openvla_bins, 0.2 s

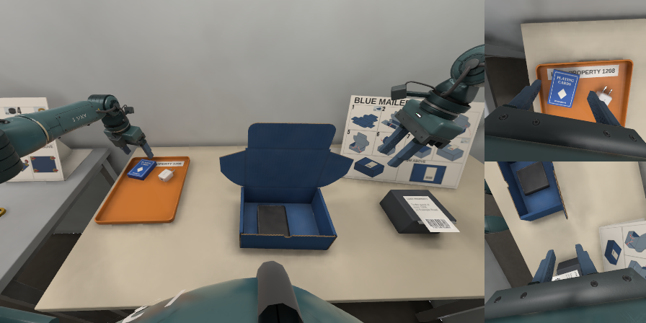R 364 -15 459, -22 70 68, 12 -67 73, 40. L -390 -33 705, 4 62 78, 97 17 -18, 90. Base. Camera 534, 0 -74 -67

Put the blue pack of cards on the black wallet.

128 128 128 128 128 128 92 126 141 130 128 128 128 201 128 128 128
